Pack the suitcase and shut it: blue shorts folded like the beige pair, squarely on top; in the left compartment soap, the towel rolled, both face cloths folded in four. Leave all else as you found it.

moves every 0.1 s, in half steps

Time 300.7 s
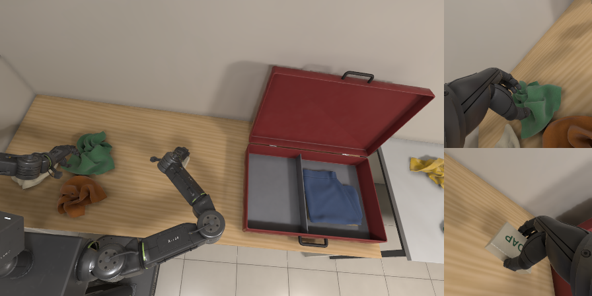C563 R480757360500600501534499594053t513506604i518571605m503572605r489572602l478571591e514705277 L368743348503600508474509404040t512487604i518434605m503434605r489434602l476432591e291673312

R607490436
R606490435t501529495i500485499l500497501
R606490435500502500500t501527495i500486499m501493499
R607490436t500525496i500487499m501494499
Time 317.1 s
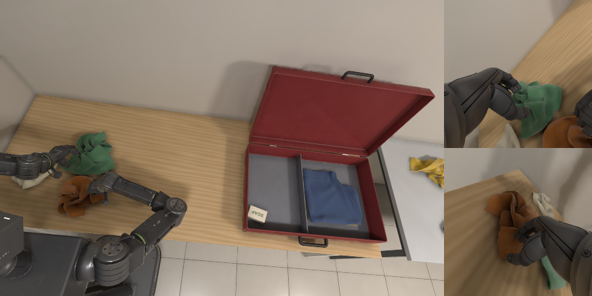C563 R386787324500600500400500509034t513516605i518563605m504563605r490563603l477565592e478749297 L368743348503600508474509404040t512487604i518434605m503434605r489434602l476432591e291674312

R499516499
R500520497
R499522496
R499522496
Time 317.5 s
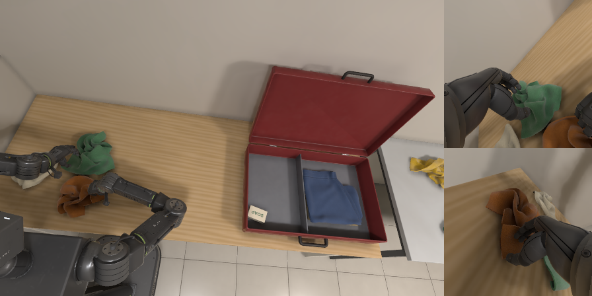C563 R386790324500600500400500509034t513516605i518563605m504563605r490563603l477565592e478750296 L368743348503600508474509404040t512487604i518434605m503434605r489434602l476432591e291674312

R497522497
R499516499
hold
hold
R501504499
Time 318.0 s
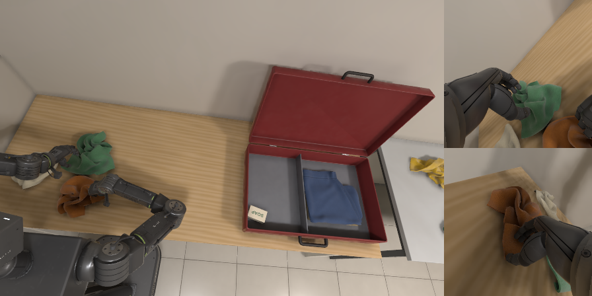C563 R386793324500600500400500509034t513516605i518562605m504563605r490563603l477565592e478751295 L368743348503600508474509404040t512487604i518434605m503434605r489434602l476432591e291674312

hold
Ri499501501
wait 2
R501506499t500506500i500495500m500496501r500494500l500496500
Ri500494500
Rm500495500r500494499l500496500
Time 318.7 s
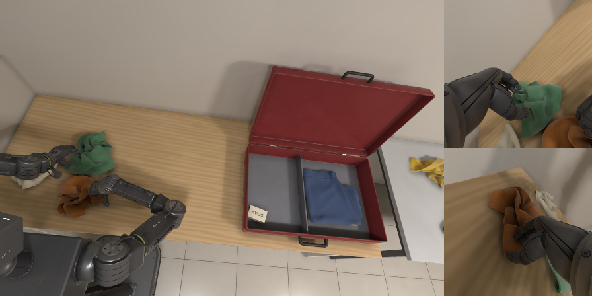C563 R386793324499600500400499509027t513520605i518561606m504560606r490558603l477562592e478751295 L368743348503600508474509404040t512487604i518434605m503434605r489434602l476432591e291674312

Rt500505500i500493500m500494500r500494499l500496500
Rt500505500i500498500m500494500r500494500l500496500
Rt500505500m500495500l500495500
Rt500505499i500499499m500494499r500495500l500495500
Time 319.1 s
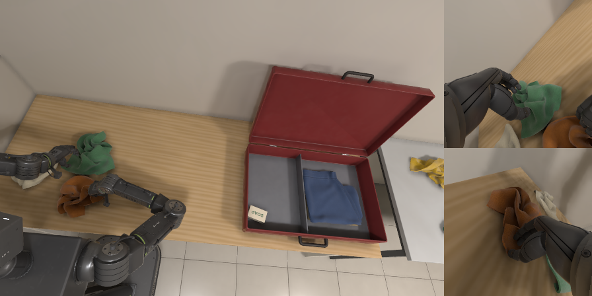C563 R386792324499600500400499509019t513525605i518560606m504554606r490552602l477557592e478751295 L368743348503600508474509404040t512487604i518434605m503434605r489434602l476432591e291674312

Rt500505499m500494499r500494500l500495500
Rt500505500m500494500l500495500
Ri500499500m500495500r500495500l500495500
Rt500503500m500495500r500494500l500495500
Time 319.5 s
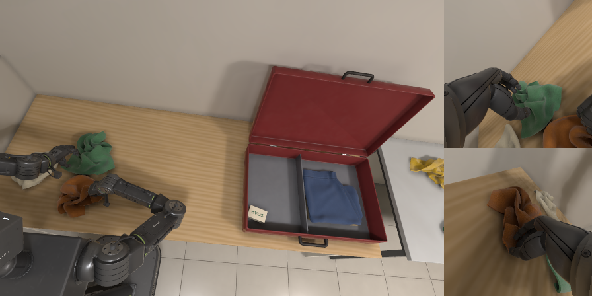C563 R386793324499600500400499510012t513530605i518560605m504548606r489546602l477551592e478751295 L368743348503600508474509404040t512487604i518434605m503434605r489434602l476432591e291674312

Rt500505500m500494499r500494500l500494500
Rt500505500m500494499r500494500l500494500
Rt499505500m500494499r500495499l500494500
Rt499506500m500494500l500494500
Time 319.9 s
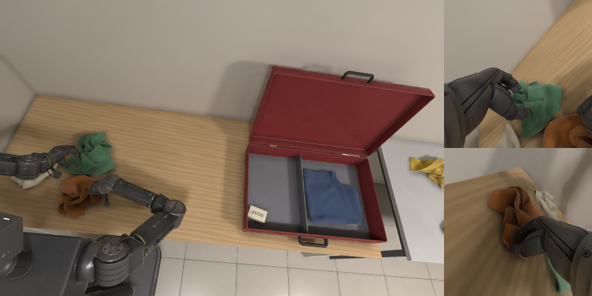C563 R386793324499600500400499509006t513534605i518559605m503544606r489540602l477544592e478751295 L368743348503600508474509404040t512487604i518434605m503434605r489434602l476432591e291674312

Rt499507499m500494499
Rt500507499m500496499r500501500
Rt501514495i500493499m500495497r500506500l500504499
Rt503524488i500487497m501492495r500505500
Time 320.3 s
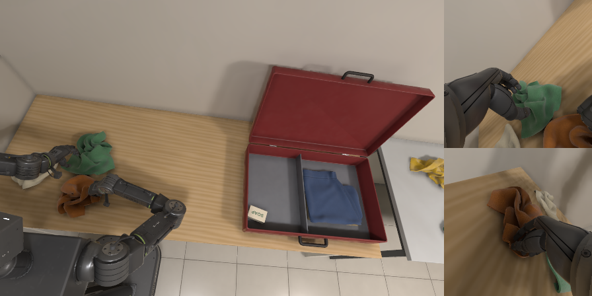C563 R386793324499600500400499509000t514542604i518556605m503541606r489541602l477542592e478751295 L368743348503600508474509404040t512487604i518434605m503434605r489434602l476432591e291674312

Rt504532482i499482495m501488494r500502500l500503500
Rt503525485i499485495
Rt503521488m500494497
Rt503518488
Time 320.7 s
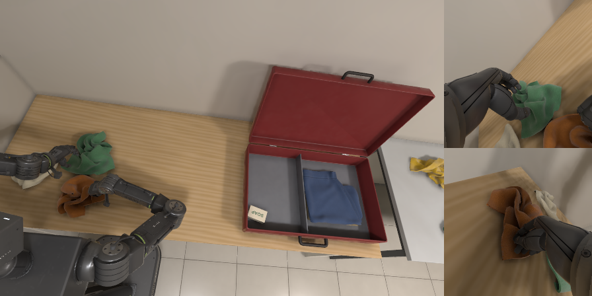C563 R386793324499600500400500510000t514552600i518555605m504534603r489542602l477544592e478751295 L368743348503600508474509404040t512487604i518434605m503434605r489434602l476432591e291674312

Rt503518488
Rm500496498
hold
hold
R501490499t503514491i499486495m500499499r500501500l499501500
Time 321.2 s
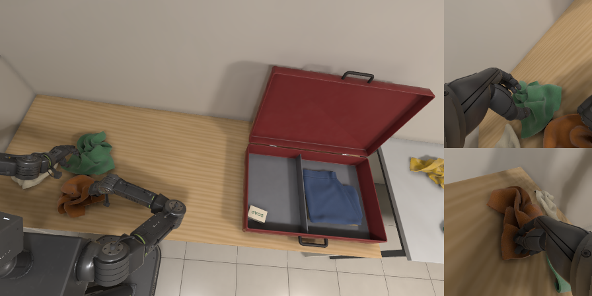C563 R386793324500600500400500510000t512553600i518555605m504533602r489542602l477544592e478751295 L368743348503600508474509404040t512487604i518434605m503434605r489434602l476432591e291674312

R503478500t502497500i500491498m499509503r500506501l499505500
R501466501t501481504i500498500m499518503r500512501l498511500
R501460501500502500500t501485504i500491501m499507502r500503500l500503500
R499468501500508500500t499481504i500497501m500511502r500505499l500505500
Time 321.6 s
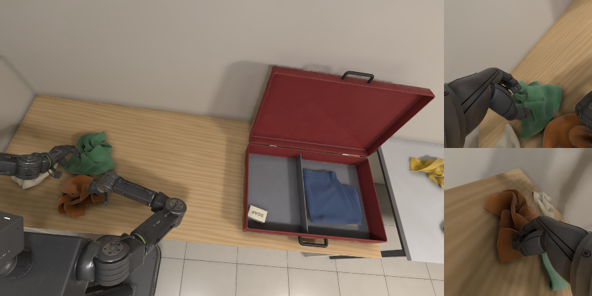C563 R386788324500600500401500510000t514539603i518551606m503545605r489550603l476551592e478750296 L368743348503600508474509404040t512487604i518434605m503434605r489434602l476432591e291674312

R497480503500516500500t499480502i500505500m500512501r500507499l501507500
R494490505500524500500t499479501i500513499m501517500r501511500l499513500
R494494505500526500500t500479500i500516499m500518500r501514501l500514500
R494494505501526501500t500480500i500518500m500518500r500515501l499518499
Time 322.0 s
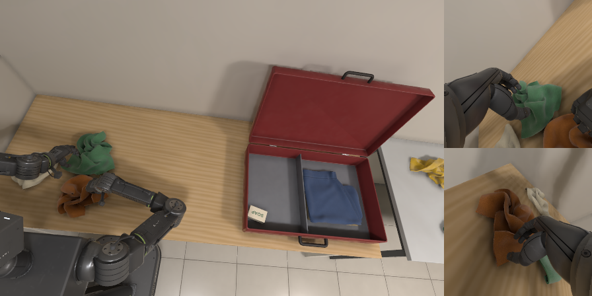C563 R385786325500600499402500522035t513515605i518563605m503563605r490562603l476564592e477750296 L368743348503600508474509404040t512487604i518434605m503434605r489434602l476432591e291673312

R494496505501526501500t500483500i500517500m500516501r500518500l500516498
R495496507501526499500m500512500r500514499l501511498
R495496507500528500500l501505499
R494496505500526500500
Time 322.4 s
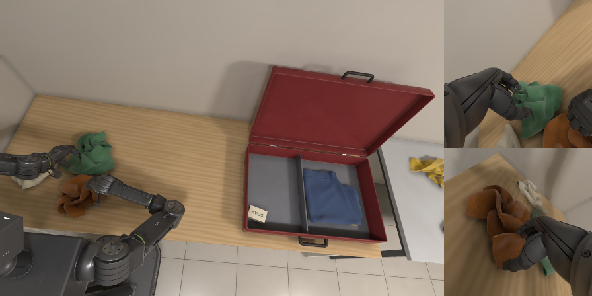C563 R384785326500600500407500536063t513502605i518577605m503577605r490578602l477579590e476752295 L368743348503600508474509404040t512487604i518434605m503434605r489434602l476432591e291673312

R493496507500526500500t500499500l500501500
R493496507500526500500
R495496507500526500500
R495496507500528500500
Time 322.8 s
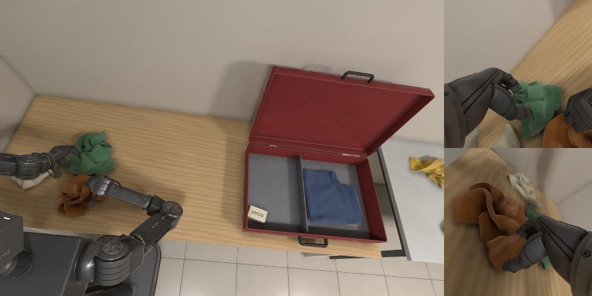C563 R383785328500600499413500550064t512501605i518578605m503577605r490578602l477579590e474755294 L368743348503600508474509404040t512487604i518434605m503434605r489434602l476432591e291674312

R494498505503526500500
R496508504503518500500
R497522500
R500532497500504500500
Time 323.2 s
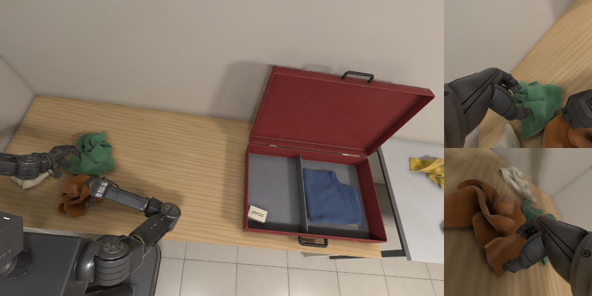C563 R382787329500600500419500558064t513501605i518578605m503577605r490578602l477579590e472757293 L368743348503600508474509404040t512487604i518434605m503434605r489434602l476432591e291674312

R500536497
R501530499
R501522499e503500497
R501518499
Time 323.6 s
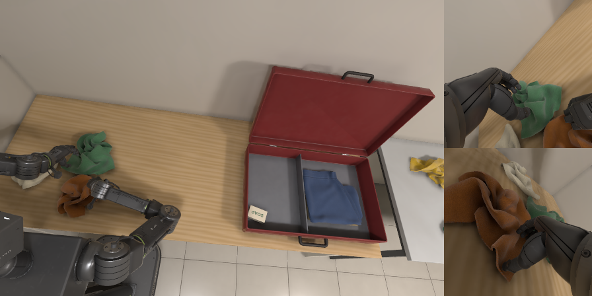C563 R382792329500600500419500558064t513501605i518578605m503578605r490578602l477579590e472758291 L368743348503600508474509404040t512487604i518434605m503434605r489434602l476432591e291674312

R501514499
R500510497
hold
hold
R501504499
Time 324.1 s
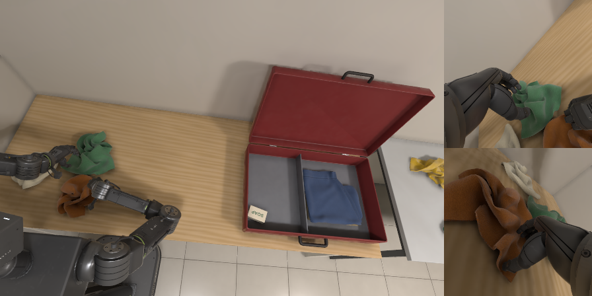C563 R382793329499600500419499558064t512501605i518578605m503578605r490578602l477579590e472758291 L368743348503600508474509404040t512487604i518434605m503434605r489434602l476432591e291673312

Rt500502500i500497500m500497500r500497500l500498501
Rt500506500i500496500m500498500r500493500l500494501
Rt501519500i500489501m500495500
Rt502532496i500482500m500491500r500495500l500495501
Rt502532494i500480499m500489499r500496500l500497500
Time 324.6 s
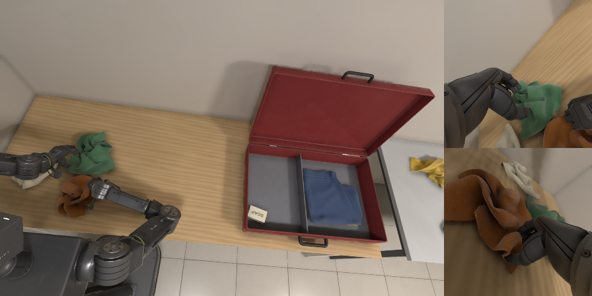C563 R382793329499600501419499558035t513522604i518568606m503571605r490571602l477572592e472758291 L368743348503600508474509404040t512487604i518434605m503434605r489434602l476432591e291674312

Rt502524493i500480497m500487499r500492500l500493500
Rt501510496m500489499r500491500l500493500
Rt500497501i500495499m500495500r500494500
Rt498483505i500506502m500503501r500501500l500501500
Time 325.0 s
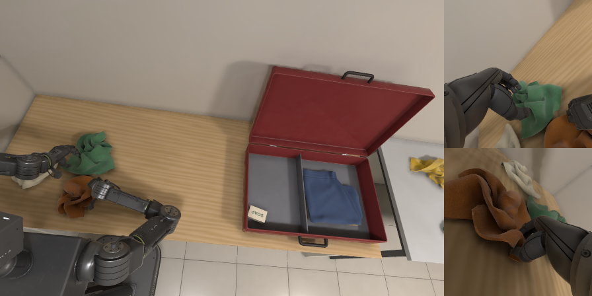C563 R382793329499600500419499558011t515534600i518555604m503561604r490563602l477565592e472758291 L368743348503600508474509404040t512487604i518434605m503434605r489434602l476432591e291674312

Rt498476505i500512502m500507501r500505500l500504500
Rt498477504i500513502m500507501
R501504499t499484501i500514501m500506501l500503500
Rt500490500i500512500m500502500
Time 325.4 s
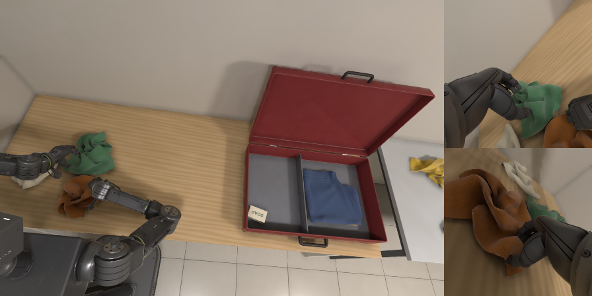C563 R383793329499600500419499558043t512511605i518565605m503568605r490568602l477570592e472758291 L368743348503600508474509404040t512487604i518434605m503434605r489434602l476432591e291674312

Rt500494499i500511500
Rt500501500i500502501m500497500r500498500l500497500
Rt501509500i500497501m500498500r500495500l500494500
Rt501521497i500490499m501495499
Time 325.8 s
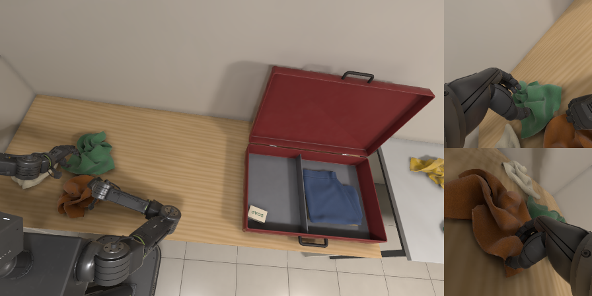C563 R382793329499600500419499558043t513512604i517567606m503568605r490565602l477566592e472758291 L368743348503600508474509404040t512487604i518434605m503434605r489434602l476432591e291674312

Rt502531492i500484497m501492498
Rt503531490i500481496m501490498r500497500l500497500
Ri500484496m500491498r500495500l500495500
Rt501506499i500491499m500494500r500493500l500493500
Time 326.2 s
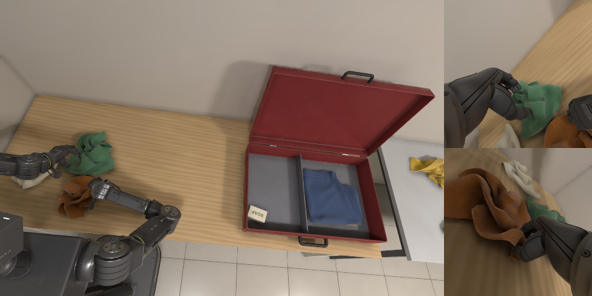C563 R382793329499600500419499558006t514538598i518554603m504560604r490560602l477561592e472758291 L368743348503600508474509404040t512487604i518434605m503434605r489434602l476432591e291674312

Rt500498502i500495500r500493500l500493500
Rt499496503i500497501r500494500l500494500
Rt499495503i500498500m500497500r500495500l500496500
Rt499495502i500499500l500497500
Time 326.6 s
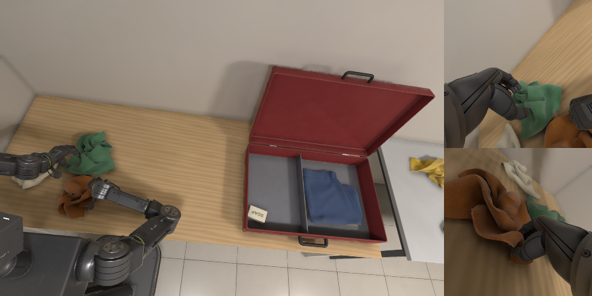C563 R382793329499600500419499558010t514533602i518553604m504557604r490553602l477555592e472758291 L368743348503600508474509404040t512487604i518434605m503434605r489434602l476432591e291673312

Rt499495502r500497500l500498500
Rt499496501i500500501l500498500
Rt499496501i500501501
Rm500499501
Rt500497501
hold
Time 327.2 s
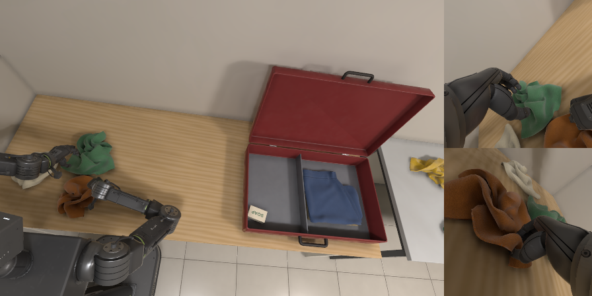C563 R382793329499600500419499558015t513527603i518553605m503556605r490550602l477552592e472758291 L368743348503600508474509404040t512487604i518434605m503434605r489434602l476432591e291674312

Rl500499500
Rr499499500
Rt500501500
Rt501509497i500496499m500497499
Rt502520493i499490497m500494498
Rt503528486i499485494m500491496
Rt503523488
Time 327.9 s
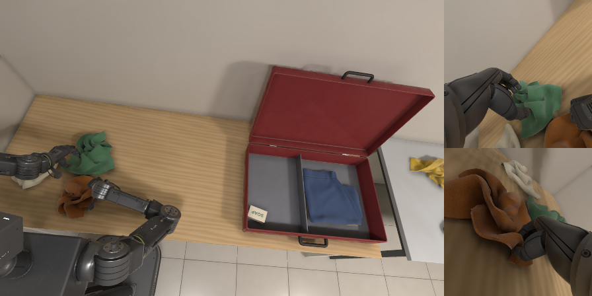C563 R382793329499600500419499558005t514534602i517550604m503555605r489550602l477551592e472758291 L368743348503600508474509404040t512487604i518434605m503434605r489434602l476432591e291674312

Ri500487495m500491497r500499500l500499500
Rt503521489
Ri499486495m501491497
Rt502521489m501491497r500499500l500498500
Rt502522489i499485495m501490497r500498500
hold
Rt503522488i500485494
Rt503523487i499484494m501489496r500499500l500499500
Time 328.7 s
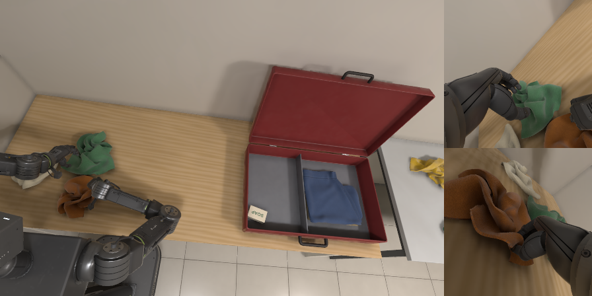C563 R382793329499600500419499558004t514535602i518549605m503554605r489547602l477549592e472758291 L368743348503600508474509404040t512487604i518434605m503434605r489434602l476432591e291674312

R503500497
R507490499
R511480500t502524487r500499500l500499500
R513470502
